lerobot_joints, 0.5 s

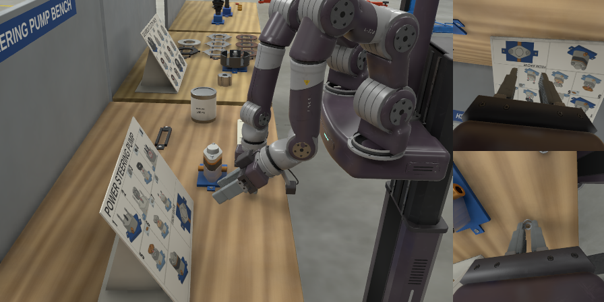R joints -39 37 32 97 1 13 -43, 337 37 28, 0 1 -100, -99 15 0, 15. L joints 25 9 49 124 -34 -51 -1, 414 247 148, 75 -13 -65, 17 99 0, 45. Torso joints 865. Base. Camera 394 1160 729, 1 -89 -46, -100 -3 2
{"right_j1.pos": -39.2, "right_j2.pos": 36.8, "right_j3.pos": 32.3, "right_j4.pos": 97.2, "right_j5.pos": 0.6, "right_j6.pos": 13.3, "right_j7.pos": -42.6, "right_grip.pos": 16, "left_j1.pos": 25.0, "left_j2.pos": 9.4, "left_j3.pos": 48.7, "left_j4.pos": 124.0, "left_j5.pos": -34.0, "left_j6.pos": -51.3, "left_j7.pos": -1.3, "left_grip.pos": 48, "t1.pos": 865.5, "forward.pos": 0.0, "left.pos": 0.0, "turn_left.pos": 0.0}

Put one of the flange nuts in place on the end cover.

{"right_j1.pos": -32.4, "right_j2.pos": 32.1, "right_j3.pos": 27.8, "right_j4.pos": 97.1, "right_j5.pos": -0.6, "right_j6.pos": 22.2, "right_j7.pos": -77.2, "right_grip.pos": 0, "left_j1.pos": 25.1, "left_j2.pos": 9.4, "left_j3.pos": 48.7, "left_j4.pos": 124.0, "left_j5.pos": -34.0, "left_j6.pos": -51.3, "left_j7.pos": -1.3, "left_grip.pos": 48, "t1.pos": 865.5, "forward.pos": 0.0, "left.pos": -0.1, "turn_left.pos": 0.0}
